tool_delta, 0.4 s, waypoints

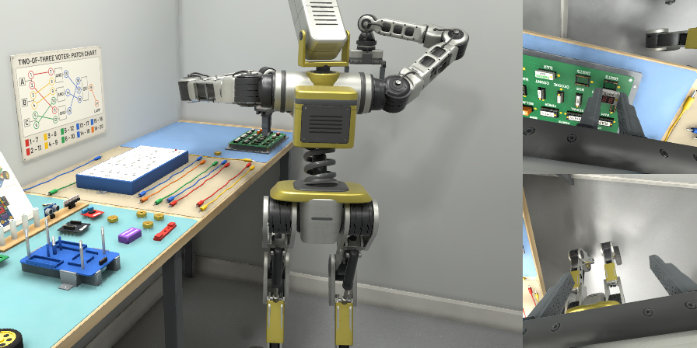R 366 269 1910, 1 100 0, 100 -1 -2, 110. L 29 463 1986, 0 100 0, -33 0 -94, 23. Base. Camera 536, 1 30 95, 100 -2 0

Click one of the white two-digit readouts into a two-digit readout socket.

R500500500 L500500514500500498477 B500500500
